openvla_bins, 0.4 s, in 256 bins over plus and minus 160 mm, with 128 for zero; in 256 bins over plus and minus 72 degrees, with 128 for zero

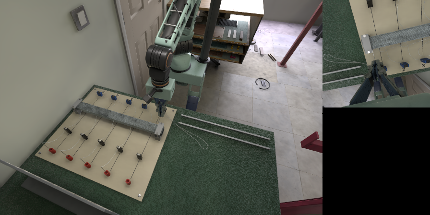R 1 22 703, 2 63 78, -95 -22 21, 0. Base. Camera 644, -2 -62 -78

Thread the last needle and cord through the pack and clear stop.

116 131 145 128 130 131 0 128 128 128
